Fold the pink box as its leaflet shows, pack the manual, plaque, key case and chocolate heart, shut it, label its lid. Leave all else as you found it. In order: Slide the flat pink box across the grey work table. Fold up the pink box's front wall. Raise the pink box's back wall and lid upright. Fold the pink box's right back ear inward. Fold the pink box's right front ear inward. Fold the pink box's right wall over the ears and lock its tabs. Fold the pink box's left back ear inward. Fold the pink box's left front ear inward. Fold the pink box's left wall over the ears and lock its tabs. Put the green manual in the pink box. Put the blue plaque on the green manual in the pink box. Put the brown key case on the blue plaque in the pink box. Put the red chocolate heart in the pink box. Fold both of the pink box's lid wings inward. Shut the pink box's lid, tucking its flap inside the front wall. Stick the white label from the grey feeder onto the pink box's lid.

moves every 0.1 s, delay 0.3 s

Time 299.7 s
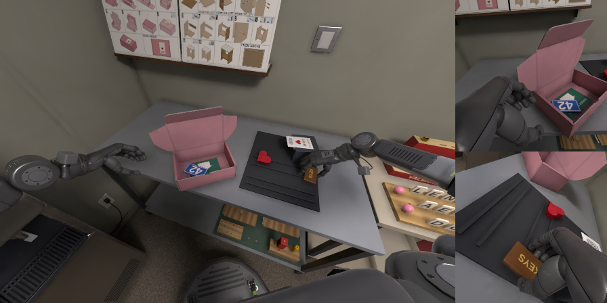C547 R594635350500600500405500532050t515517624i521589628m504576627r488578622l473586610e629558275 L426600336558581511495517402041t515481624i521425625m504425625r487425621l472423609e363567235 E488544

R485454499500504500500
R469466506499509500500
R455482511499513500500
R445494513500516500500
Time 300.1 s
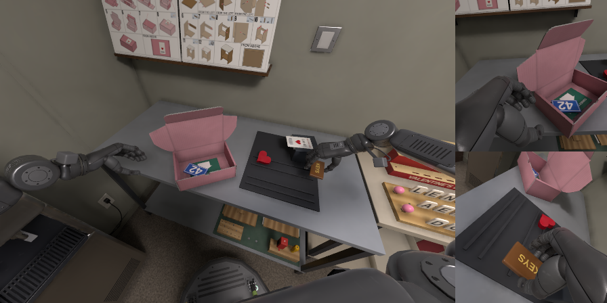C547 R592616347500600500406500534050t515517624i521589628m504576627r488578622l473586610e632551268 L426600336558581511495517402041t515481624i521425625m504425625r487425621l472423609e363567235 E488544

R442498513500517500500
R442499513500517501500e490509527
R443499513500517501500e487510530
R443499513501517500500
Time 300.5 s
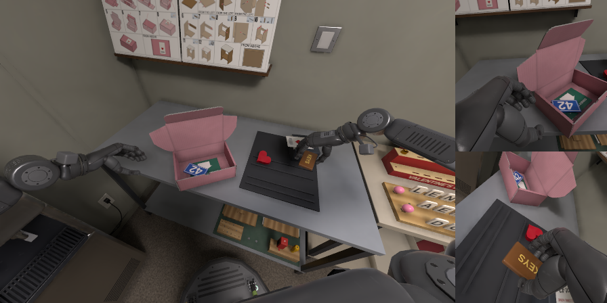C547 R577609350501600500412501547050t515517624i521589628m504576627r488578622l473586610e631553272 L426600336558581511495517402041t515481624i521425625m504425625r487425621l472423609e363567235 E488544

R442501512500517500500
R443501512500517500500
R443500512501518500500
R443500512501518500500
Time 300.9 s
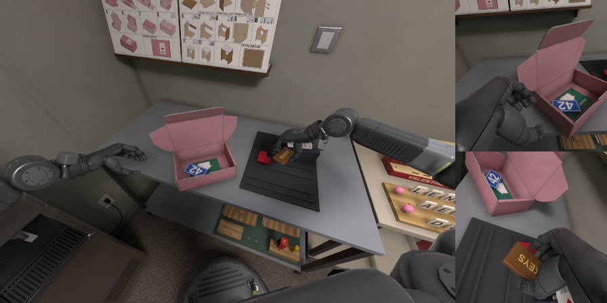C547 R552610356501600500427501568050t515517624i521589628m504576627r488578622l473586610e624560288 L426600336558581511495517402041t515481624i521425625m504425625r487425621l472423609e364567235 E488544

R443500512501517501500
R443500510500516501500e453512541
R442500506500514500500e449509538
R442499499501511500500e448508533
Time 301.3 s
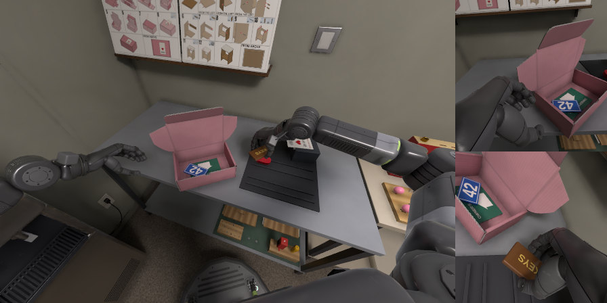C547 R530610362501600500444501583050t515517624i521589628m504576627r488578622l473586610e610567305 L426600336558581511495517402041t515481624i521425625m504425625r487425621l472423609e364567235 E488544

R443499492501508500500
R444500487500506500500
R445500485500505500500
R444500484500504500500
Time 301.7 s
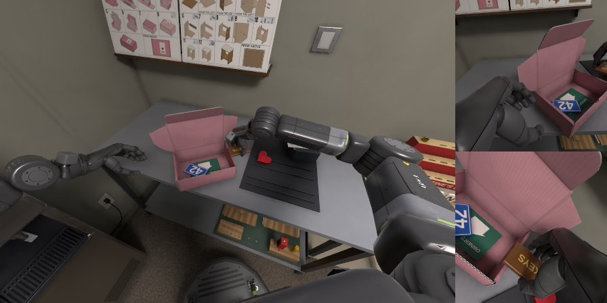C547 R507611363500600500460500592050t515517624i521589628m504576627r488578622l473586610e590570318 L426600336558581511495517402041t515481624i521425625m504425625r487425621l472423609e364567235 E488544

R445501484501503500500e445503513
R446503486501503500500e445502509
R450509488500503500500m501484495r500501500e448504504
R461522494500503501500e460511499
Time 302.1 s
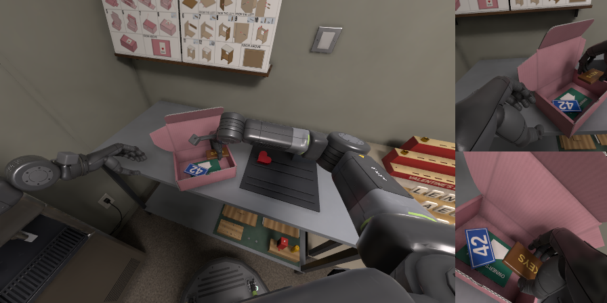C547 R485611358500600499466501594050t515517624i521589628m504576627r488578622l473587610e569573325 L426600336558580511495517402041t515481624i521425625m504425625r487425621l472423609e364567235 E488544

R476537500e475517495
R489545506
R495545507
R499536505r500499500
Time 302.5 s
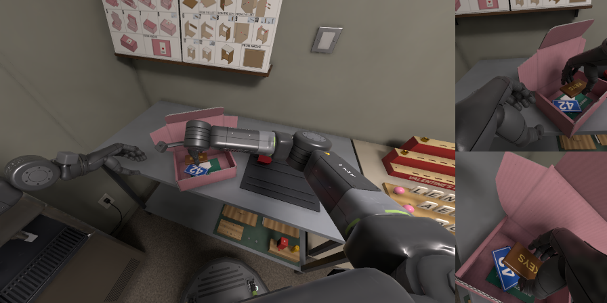C547 R467617355501600500470501595050t515517624i521589628m504576627r488579622l473587610e553576326 L426600336558580511495517402041t515481624i521425625m504425625r487425621l472423609e365567235 E488544

R500524501
R501511500
Ri500499500m500486496
hold
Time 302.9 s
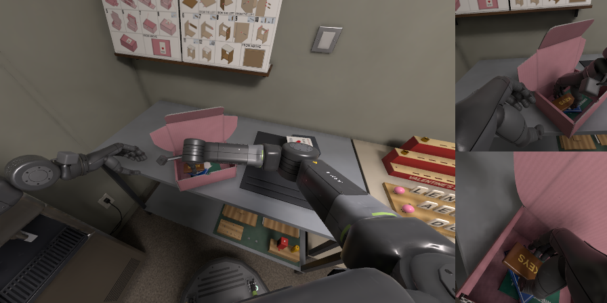C547 R464633358500600499470501595050t515517624i521589628m504576627r488578622l473587610e551583323 L426600335558580511495517402041t515481624i521425625m504425625r487425621l472423609e364567235 E488544

hold
R502503499499500499500t499513498m501490497r500501500
Rt500504500m500497500r500501500l500501500
Rt500499500i500501500m500501500
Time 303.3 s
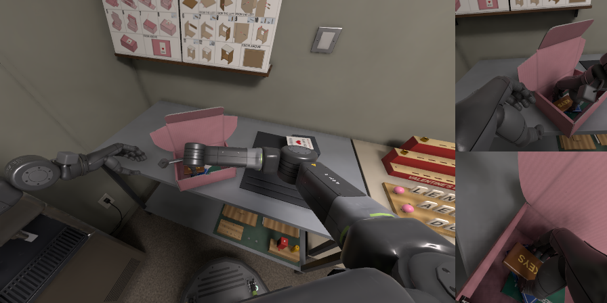C547 R464634358500600501470499595050t515517624i520588628m504575626r488578622l473587610e551584323 L426600336558580511495517402041t515481624i521425625m504425625r487425621l472423609e364567235 E488544

Rt500499500i500502500m500501500r500501500
Rt500499500i500503500m500502500r500502500l500502499
Rt500498500i500503500m500503501r500503500l500503499
Rt500493500i500507499m500508501r500508500l500506498
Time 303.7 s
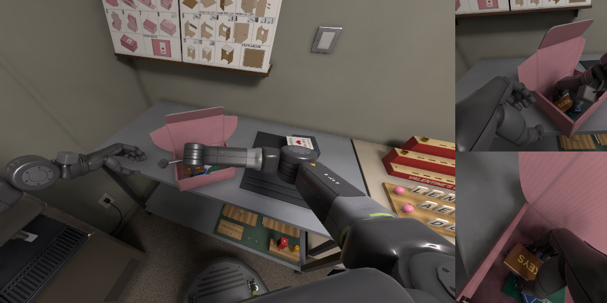C547 R464634358500600501470499595052t515515624i520588628m504575626r488579622l473588610e550584323 L426600336558580511495517402041t515481624i521425625m504425625r487425621l472423609e364567235 E488544

Rt500482499i501513497m500517500r500515500l500510496
Rt500481499i501518495m501529498r500516500l500510495
Rt500487500i501515495m501529498r500512500
Rt500495500i500507498m500511499l500503499
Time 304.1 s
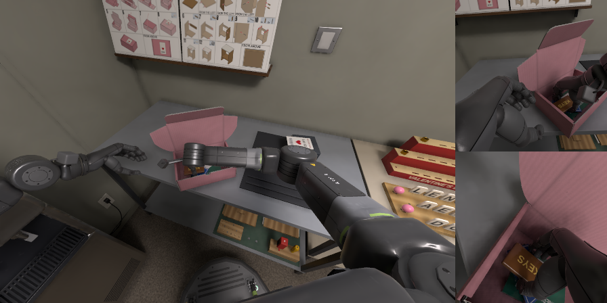C547 R464634358500600501470499595056t515512624i520590628m504577625r488582622l472591608e550584323 L426600336558580511495517402041t515481624i521425625m504425625r487425621l472423609e364567235 E488544

Rm500497501l499501500
Rt500501500
Rm500495501
hold
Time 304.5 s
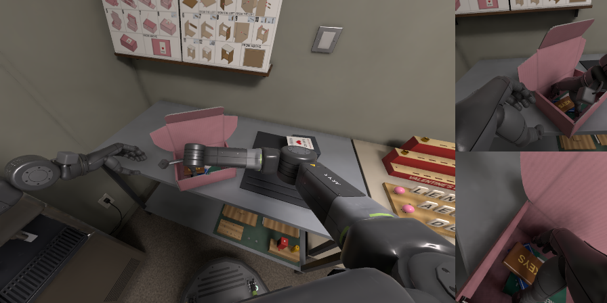C547 R464635358501600500470500595096t515495624i521606624m504605624r488599622l473599605e551584322 L426600336558580511495517402041t515481624i521425625m504425625r487425621l472423609e364567235 E488544

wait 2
Ri500499500
R501496499i500498501
R501484499i500497501
R502470499i500497501e502485506
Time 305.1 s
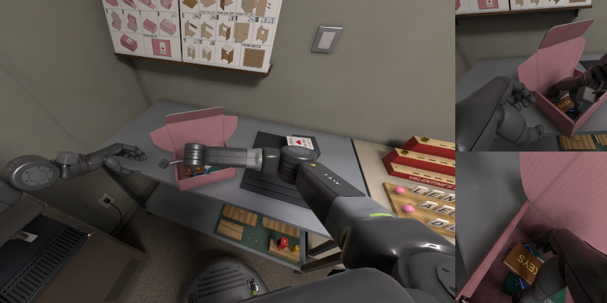C547 R464635358501600500470500595092t515496624i521606624m504599625r488599622l472598606e551584322 L426600336558580511495517402041t515481624i521425625m504425625r487425621l472423609e364567235 E488544

R506456497i500496501e506478509
R513450494500499500500i500496500e512476509
R525455496500496500500i500496500e526480507
R538465501500492500500e540483503
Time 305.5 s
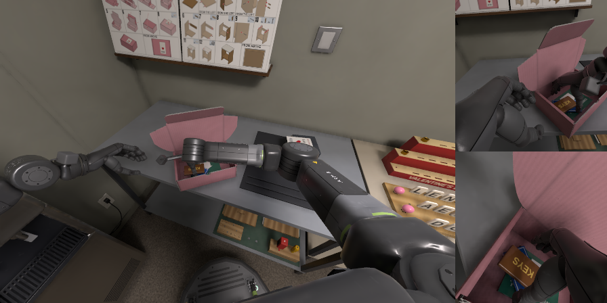C547 R465626357500600500470500595090t515496624i521602625m504599625r488599622l472598606e552579324 L426600336558580511495517402041t515481624i521425625m504425625r487425621l472423609e364567235 E488544

R549479507499487500500
R554490510499484500500
R557497512499483500500
R556498513500483500500
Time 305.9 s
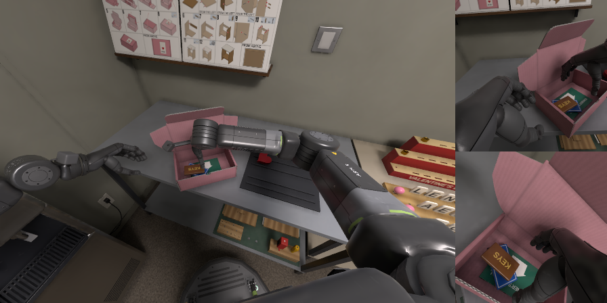C547 R477611357500600500461500592088t515495624i521598625m504599625r488599622l472598606e566572326 L426600336558580511495517402041t515481624i521425625m504425625r487425621l472423609e364567235 E488544

R557498513500483500500e555490480
R556498512500483500500e551488478
R556498512500481500500
R555498511500480500500
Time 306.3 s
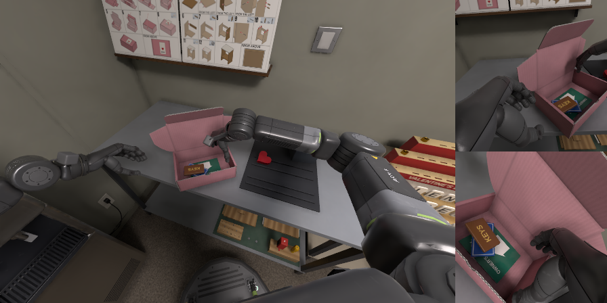C547 R496611362501600500443500582088t515495624i521598625m504599625r488599622l472598606e584571321 L426600336558580511495517402041t515481624i521425625m504425625r487425621l472423609e364567235 E488544

R554498510500480500500
R551498508500480500500
R549498508500479500500
R547500508499479500500
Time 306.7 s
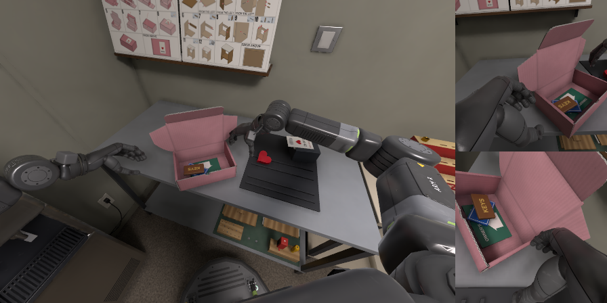C547 R518610366501600500424500565088t515495624i521598625m504599625r488599622l472598606e602566312 L426600335558580511495517402041t515481624i521425625m504425625r487425621l472423609e364567235 E488544

R545508507499480500500
R540519506500482500500
R525533503500488500500
R511540501
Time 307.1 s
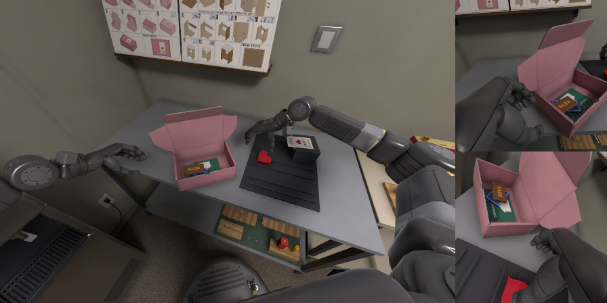C547 R539611370500600500408500539088t515495624i521598625m504599625r488599622l472598606e611565303 L426600336558580511495517402041t515481624i521425625m504425625r487425621l472423609e364567235 E488544

R502530499e497508500
R500512500
hold
hold
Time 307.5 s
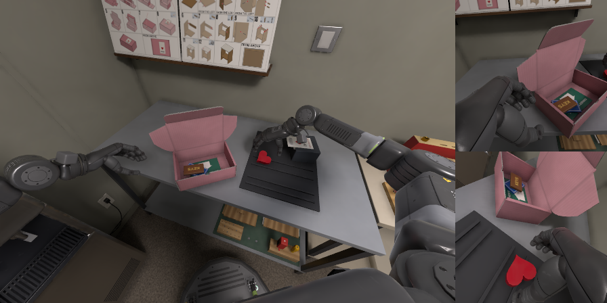C547 R546624370500600499404500529088t515495624i521598625m504599625r488599622l472598606e611570302 L426600335558581511495517402041t515481624i521425625m504425625r487425621l472423609e364567235 E488544

hold
hold
hold
R501499498
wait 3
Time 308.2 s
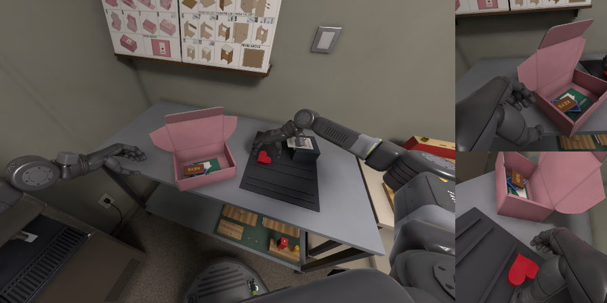C547 R546625371500600499404500529088t515495624i521598625m504599625r488599622l472598606e611570302 L426600336558581511495517402041t515481624i521425625m504425625r487425621l472423609e364567235 E488544

R500508499500501500500t500504500i500497500m500497500r500498500l500497501
R500517499500502500500t500506500i500495500m500495500r500496500l500496502
R500521499t500506500i500495500r500496500l500495502
R500518500t500506500i500495500m500495500r500496500l500494502
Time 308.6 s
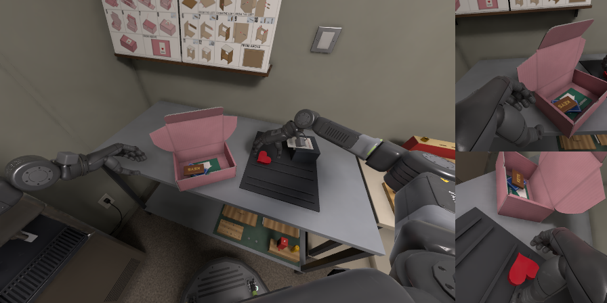C547 R546625370500600500404500529087t515496624i521597625m504598625r488599622l472597606e611570302 L426600336558581511495517402041t515481624i521425625m504425625r487425621l472423609e364567235 E488544

R501516499t500506500i500495500m500495500r500496500l500496501
R501514499t500506500i500495500m500495500r500496500l500494501
R500508499t500506500i500495500m500495500r500496500l500494500
Rt500505500i500495500m500495500r500495500l500494500
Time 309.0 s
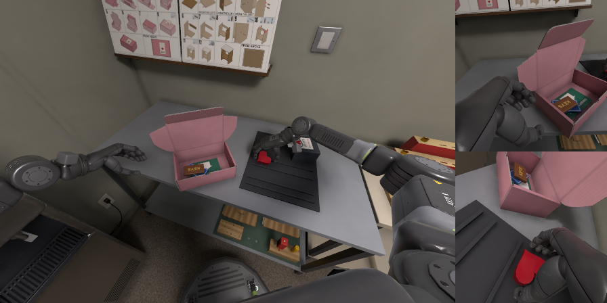C547 R546633370500600499405500531072t515504624i521590625m504592625r488593622l472589609e610573302 L426600336558581511495517402041t515481624i521425625m504425625r487425621l472423609e364567235 E488544

R500499500t500505500i500495500m500495500r500495500l500495500
Rt500505500i500495500m500495500r500495500l500495500
Rt500499500i501500500m500495500r500495500l500494500
Rt500499500m500495500r500495500l500495500
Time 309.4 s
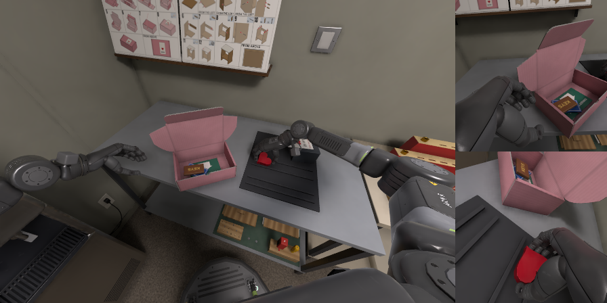C547 R546636370500600499405500530061t515509624i521585625m504586625r488588622l472582609e610574302 L426600336558581511495517402041t515481624i521425625m504425625r487425621l472423609e364567235 E488544

Rt500503500i500498500m500500499r500494500l500502500
Rt500511500i500495500m500500499
Rt500517499i499492500m500499500
Rt500516499m500497500
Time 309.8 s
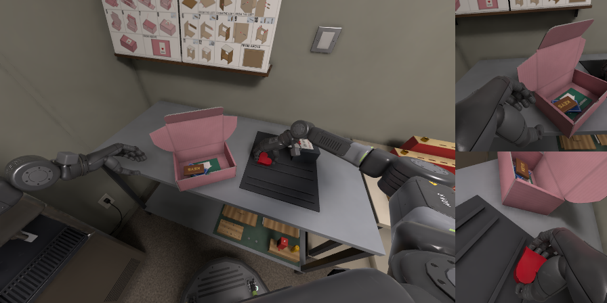C547 R546636370500600499405500530061t515508624i521585625m504582625r488582622l472577609e610574302 L426600336558581511495517402041t515481624i521425625m504425625r487425621l472423609e364567235 E488544

Ri500491500m500495500r500498500
Rl500499500
Rr500497499
Rt500515498
hold
R500491499
R500477499
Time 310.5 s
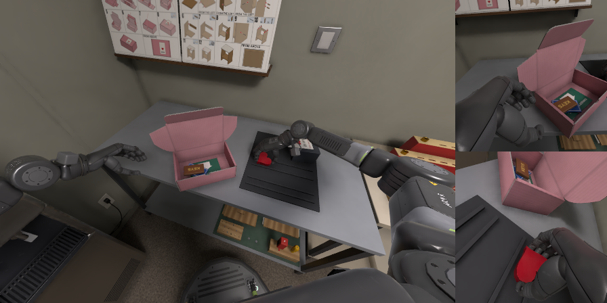C547 R546636370500600499405500530057t515511624i521584626m504583625r488580622l472580609e610574302 L426600336558581511495517402041t515481624i521425625m504425625r487425621l472423609e364567235 E488544

R500462500
R500453499
R494450498500503500500e505480502
R484453497500507500500
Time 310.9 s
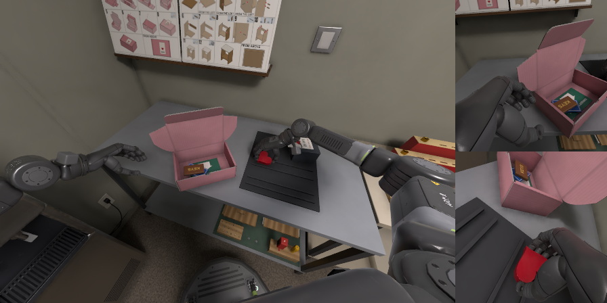C547 R546630370500600500405500530057t515511624i521584626m504583625r488580621l472580609e611572301 L426600336558581511495517402041t515481624i521425625m504425625r487425621l472423609e364567235 E488544

R471465494500512500500
R461482493500517500500
R454495491500520500500
R451499491500521500500
